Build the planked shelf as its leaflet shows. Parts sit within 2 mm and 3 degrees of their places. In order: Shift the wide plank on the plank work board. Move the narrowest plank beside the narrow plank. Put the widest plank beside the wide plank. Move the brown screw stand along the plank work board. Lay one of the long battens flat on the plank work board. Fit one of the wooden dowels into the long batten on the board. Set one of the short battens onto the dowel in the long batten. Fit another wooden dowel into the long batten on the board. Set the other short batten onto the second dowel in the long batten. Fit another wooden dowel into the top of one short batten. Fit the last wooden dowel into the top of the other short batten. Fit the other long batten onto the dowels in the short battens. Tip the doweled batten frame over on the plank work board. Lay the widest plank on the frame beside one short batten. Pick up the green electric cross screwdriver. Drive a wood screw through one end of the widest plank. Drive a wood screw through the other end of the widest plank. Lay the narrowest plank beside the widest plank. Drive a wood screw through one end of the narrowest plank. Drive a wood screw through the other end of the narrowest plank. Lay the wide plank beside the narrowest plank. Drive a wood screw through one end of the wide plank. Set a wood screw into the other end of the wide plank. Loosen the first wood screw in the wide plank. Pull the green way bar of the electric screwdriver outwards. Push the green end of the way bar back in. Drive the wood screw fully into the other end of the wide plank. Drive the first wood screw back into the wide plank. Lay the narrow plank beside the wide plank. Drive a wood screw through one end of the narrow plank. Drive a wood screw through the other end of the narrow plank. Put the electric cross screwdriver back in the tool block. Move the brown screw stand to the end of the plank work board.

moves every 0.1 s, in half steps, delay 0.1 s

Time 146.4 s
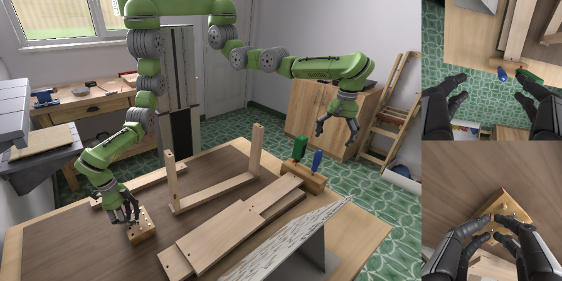C532 R429658375527596495517500599005t518490647i518511647m482509646r482491646e428597454 L617603424501600500427500568089t518552647i518448647m482448647r482552647e567544484

Rm500495500r500504500
Rt500502499i500497499m500498499r500501499
Rt500506498i500492497m500495497r500505497
hold
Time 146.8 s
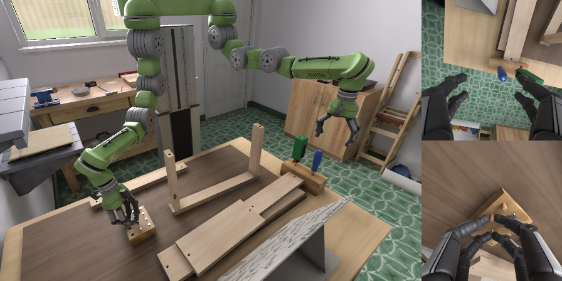C532 R429658375527596496517500599006t518490646i518511646m482506646r482493646e428597454 L617603424500600500427500568089t518552647i518448647m482448647r482552647e567544484

Ri500493498
hold
hold
R501486502 L499500505492500493500
R501470502 L499500505482500485500
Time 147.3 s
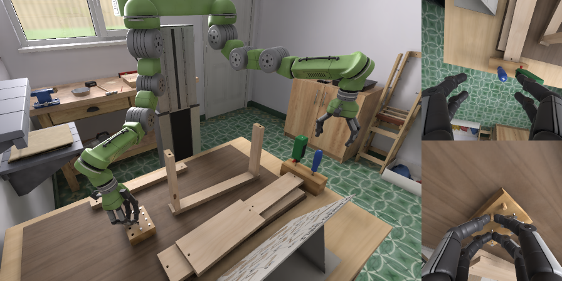C532 R429658375527596496517500599004t518491646i518510647m482506646r482493646e428597454 L617603424501600500427500568089t518552647i518448647m482448647r482552647e567544484

R499456503 L495502507473500476500
R504448502 L495498507465500471500
R521434493497500502500 L494500510465500471500
R543424482495502503500 L496500509468500472500
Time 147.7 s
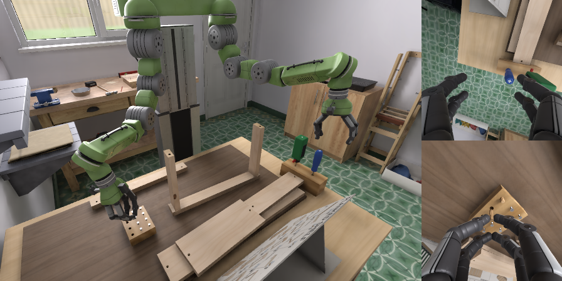C532 R429650375527596495517500598004t518491646i518510647m482506646r482493646e428595454 L617603424515597483429523566089t518552647i518448647m482448647r482552647e559561493

R570422474493508504500 L499502505474500478500
R592428471493512504500 L500502504481500483500
R603432476493516504500 L502500503490500490500
R607432485495518503500
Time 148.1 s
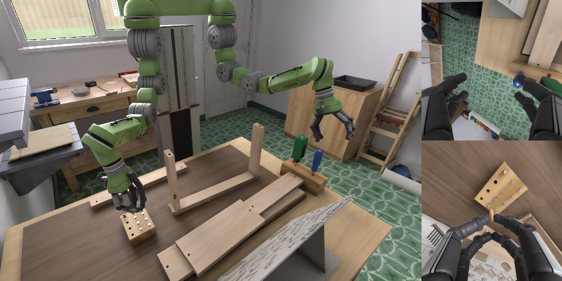C532 R442635370524597490522505597004t518491646i518510647m482506646r482493646e432591452 L616603425530589465434546560089t518552647i518448647m482448647r482552647e551575502

R606432500495518503500
R604428512494518501500
R602428522494520501500 L498498504
R601428528496520500500
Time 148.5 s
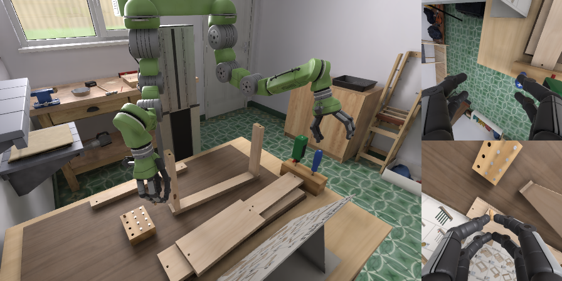C532 R464622369519597483534510594004t518491646i518510647m482506646r482493646e440586452 L617603424532588464435548559089t518552647i518448647m482448647r482552647e551576503

R598428531496520500500
R598430534497520499500
R597430537498520497500
R597432541498520497500
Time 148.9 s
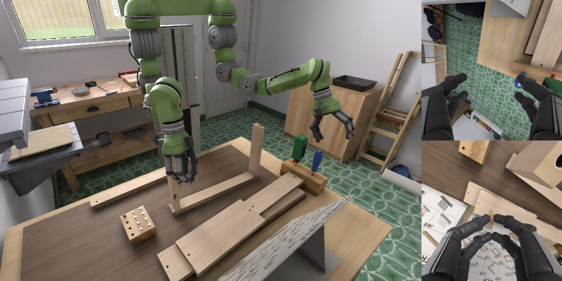C532 R484607374516596477547513587004t518491646i518510647m482506646r482493646e448580454 L617603425532588464435548559089t518552647i518448647m482448647r482552647e550576503

R596434547498520497500
R596436551501520497500
R594440557501520495500
R596444563501518495500
